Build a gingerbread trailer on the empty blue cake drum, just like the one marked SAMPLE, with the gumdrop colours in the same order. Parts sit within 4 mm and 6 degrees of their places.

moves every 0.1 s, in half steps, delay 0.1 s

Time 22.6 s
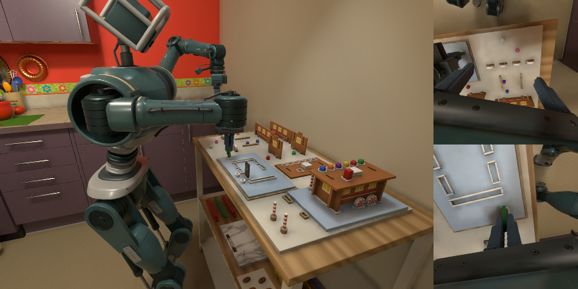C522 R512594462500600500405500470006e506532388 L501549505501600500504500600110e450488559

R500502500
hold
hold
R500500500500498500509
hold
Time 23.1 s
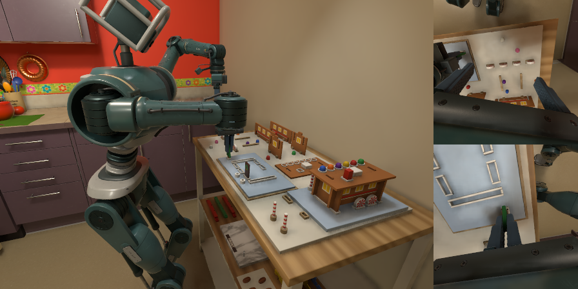C522 R512594462500600500405500470006e506532388 L501549504501600500504500600110e450488559

hold
hold
R500494500
R500482500
R500462498e501476496
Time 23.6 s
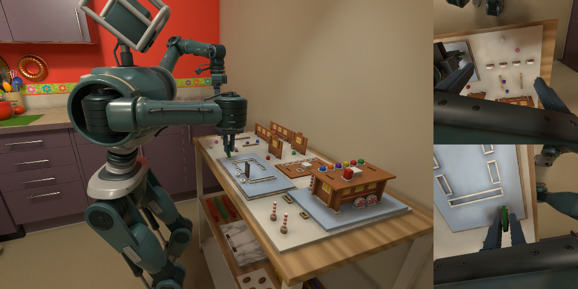C522 R511594462500600500405500469015e506532388 L501549504501600500504500600110e450488559

R501440496e500464490
R506432478e499460476 Le500500500
R513440451500498500500e499466453
R520458425500496500511
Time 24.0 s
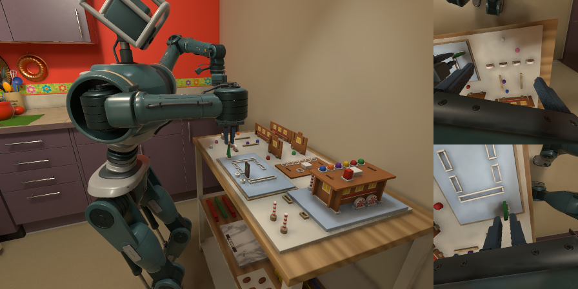C522 R512583460500600500405500469015e506526385 L501550505501600500504500600110e450486559

R524476407500494500500
R527494399500494500500
R529504398500494500500
R529508398500494500500
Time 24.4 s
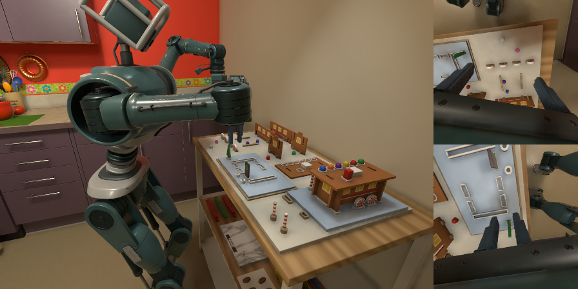C522 R517577442501600500406501466026e505523368 L501549504501600500504500600110e450487559

R527508399498494500500e471500414
R527508399
R527508399498496500500
R526508397500494500500
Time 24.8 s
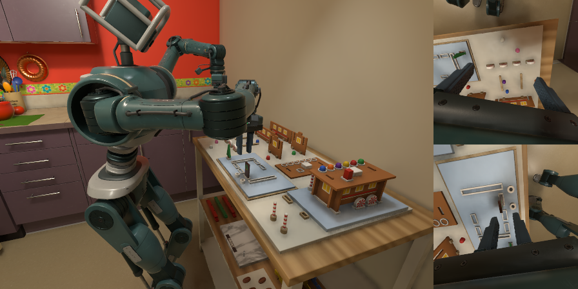C522 R523579421501600500407501462026e499524349 L501549504501600500504500600110e450487559

R527508399500494500500
R527508399498494500500
R529508398498494500500e456502443
R529510398500494500500e455500448
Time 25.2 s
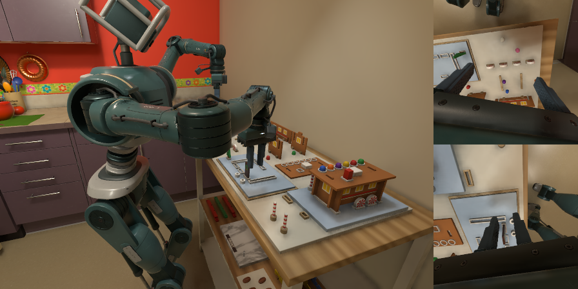C522 R529581400500600500409500458026e490527335 L501549504501600500504500600110e450487559

R527512399500496500500e456502454
R524518406498496500500
R522522416498496500500
R517528440
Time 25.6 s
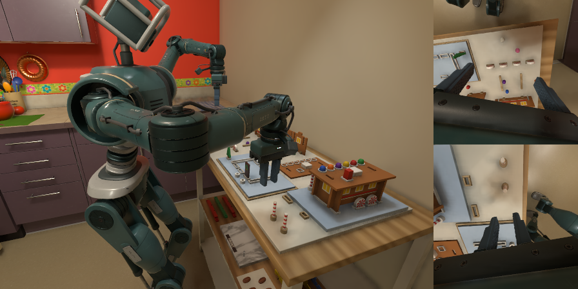C522 R534583379500600500411500455026e482527325 L501549504501600500504500600110e450487559

R508528470500498500500
R503522493
R500510500
hold
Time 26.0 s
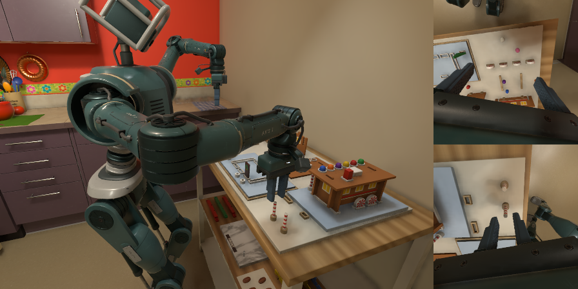C522 R537589371500600500412500453026e479530323 L501549504501600500504500600110e450487559

R500500500
hold
R500508500
R500520502
R500532502
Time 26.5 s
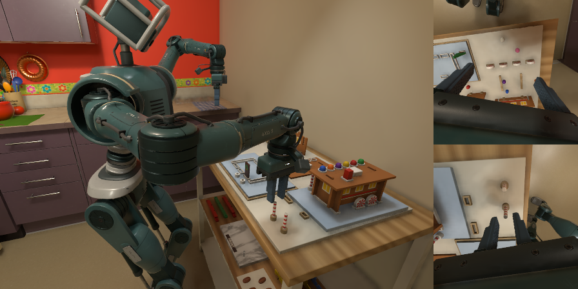C522 R537590371500600500412500453026e479530323 L501549505501600500504500600110e450487559

R500536500
R500534500
R500528500
R500518500500500498480
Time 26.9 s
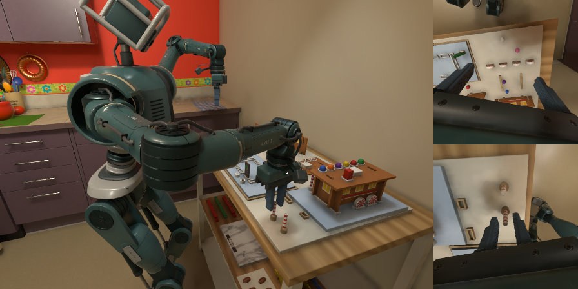C522 R536596371500600500412500453026e479533323 L501549504501600500504500600110e450487559

R500510500
R500504500
hold
hold
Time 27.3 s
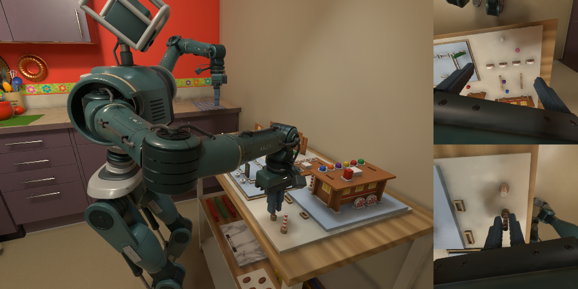C522 R536599371501600500412500453009e479534323 L501549504501600500504500600110e450487559

hold
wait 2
R500488500
R500474500
R500456502e500476498
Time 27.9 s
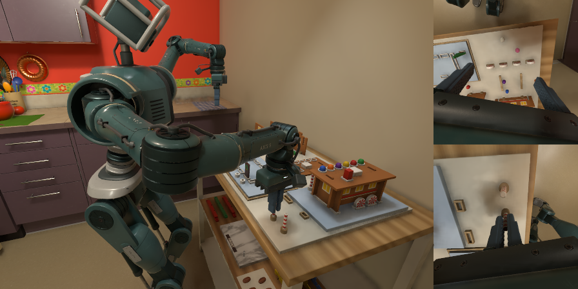C522 R536598371501600500412500453007e479534323 L501549504501600500504500600110e450487559

R496448511
R489452535500498502500
R478466562500494502500
R471476581500492500500
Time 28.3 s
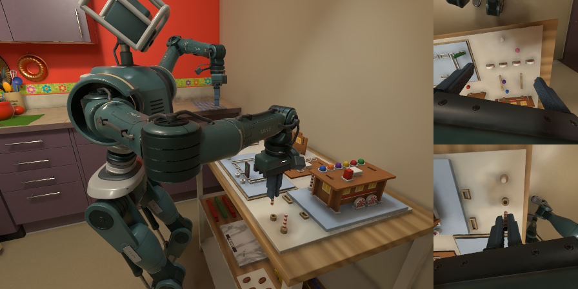C522 R535588376500600500412500452007e480530323 L501549504501600500504500600110e450487559

R467482592498492500500
R466486596500492500500
R467488598500490500500e542486549
R466490596500490500500
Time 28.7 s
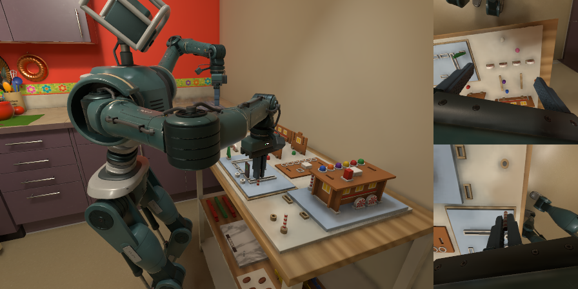C522 R528584395500600500415500447007e487529330 L501549505501600500504500600110e450487559

R464492597500490500500
R464500597500492502500
R468508594500492502500
R472524577502492500500
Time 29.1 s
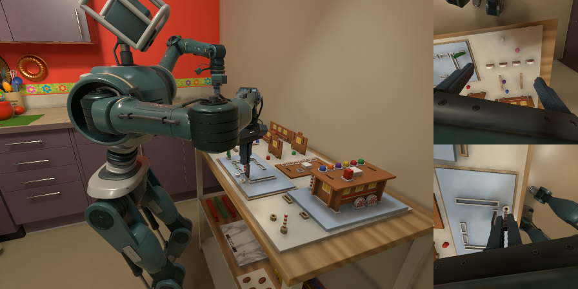C522 R521583415500600499419499442007e496527342 L501549504501600500504500600110e450487559

R479536557502494500500
R488538531
R496532511
R500518500
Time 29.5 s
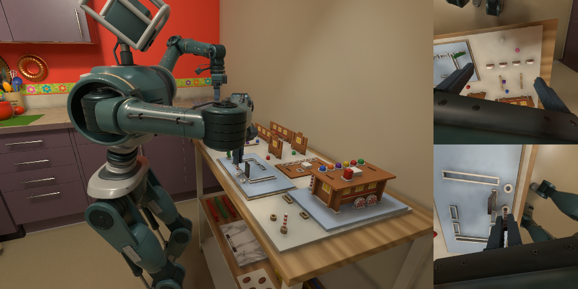C522 R517590425500600500421500439007e501530352 L501549505501600500504500600110e450487559

hold
hold
R502500500
R502502500
R502506500
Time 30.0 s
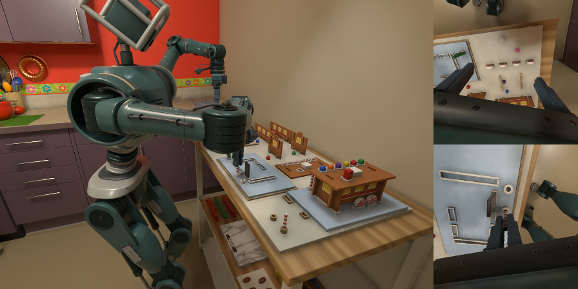C522 R517592425500600500421500439007e501532352 L501549505501600500504500600110e450487559

R500508500
R500510500
R500510500
R500510500
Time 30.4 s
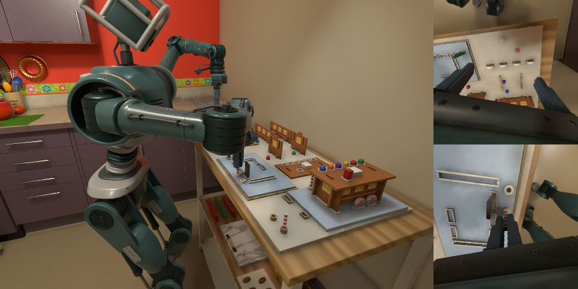C522 R517593425500600500421500439007e501533352 L501549505501600500504500600110e450487559

R500508500
R500508500
R500508500e500498500
R500510500e500498500
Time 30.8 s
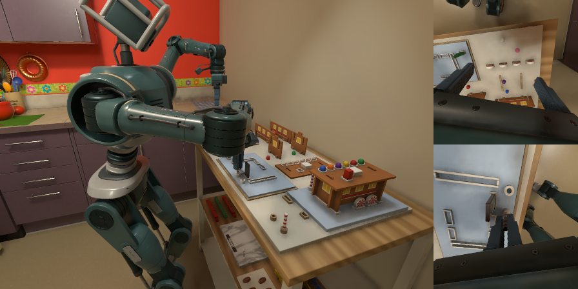C522 R517595425500600500421500439007e501534352 L501549505501600500504500600110e450487559

hold
hold
R500500500
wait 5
R500500500500500500508
hold
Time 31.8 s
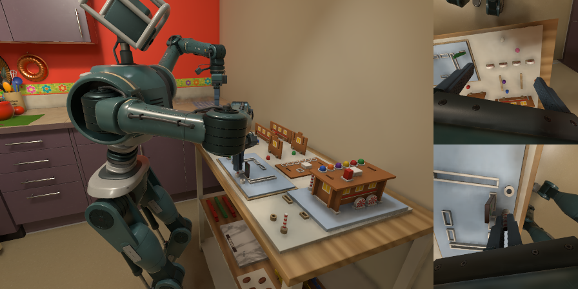C522 R517596425500600500421500439007e501533352 L501549505501600500504500600110e450487559

hold
hold
R500496500
R500486500
